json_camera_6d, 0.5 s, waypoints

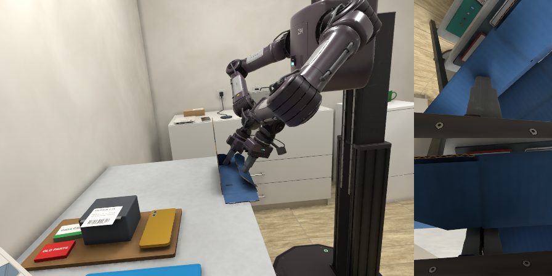R 83 106 1093, -50 84 19, 5 25 -97, 2. L 146 120 950, -43 84 32, -77 -15 -62, 0. Base. Camera 1227, -10 -96 -26
{"right": {"position": [0.083, 0.106, 1.093], "rotation": [0.865, 0.474, 0.164, 0.046, 0.250, -0.967], "gripper": 0.002}, "left": {"position": [0.146, 0.120, 0.950], "rotation": [0.476, 0.514, -0.714, -0.769, -0.151, -0.621], "gripper": 0.000}, "base": [0.000, 0.000, 0.000]}

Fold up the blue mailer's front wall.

{"right": {"position": [0.085, 0.117, 1.096], "rotation": [0.869, 0.459, 0.185, 0.074, 0.251, -0.965], "gripper": 0.000}, "left": {"position": [0.180, 0.101, 0.947], "rotation": [0.479, 0.509, -0.716, -0.772, -0.145, -0.619], "gripper": 0.000}, "base": [0.000, 0.000, 0.000]}
